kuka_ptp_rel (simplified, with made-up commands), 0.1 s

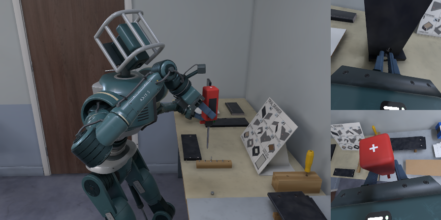R joints 103 65 -61 121 98 -80 27, 429 -190 473, 58 42 -70, 58 -81 0, 42. L joints -23 40 70 43 -73 67 -97, 190 762 36, 91 17 -38, 17 -98 -2, 12. Torso joints 399. Base. Camera 617 -1070 829, -33 87 -36, 93 36 -1

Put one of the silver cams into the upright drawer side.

R: GRIP(32.0)
L: PTP_REL {A1 -0.60, A2 -0.30, A3 0.28, A4 0.90, A5 0.10, A6 0.03, A7 0.52}
L: GRIP(0.3)
